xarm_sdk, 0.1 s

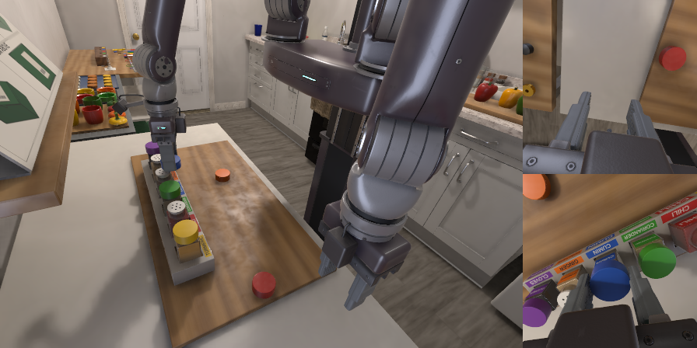R 447 -43 151, -1 0 -100, 28 96 0, 46. L 299 401 163, 0 0 -100, 0 -100 0, 47. Base. Camera 525 525 495, -43 -71 -57, -88 47 7
right.set_servo_cartesian([447.3, -42.9, 151.3, -180.0, -0.4, 163.8])
right.set_gripper_position(418)
left.set_servo_cartesian([298.7, 400.9, 163.2, -179.8, 0.0, -0.1])
left.set_gripper_position(422)
base.move(0.0, 0.0, 0.0)

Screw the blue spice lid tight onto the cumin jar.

right.set_servo_cartesian([464.1, -50.6, 151.8, -179.9, 0.1, 180.2])
right.set_gripper_position(364)
left.set_servo_cartesian([298.5, 401.0, 163.2, -179.8, 0.0, 0.0])
base.move(0.1, -0.1, 0.0)
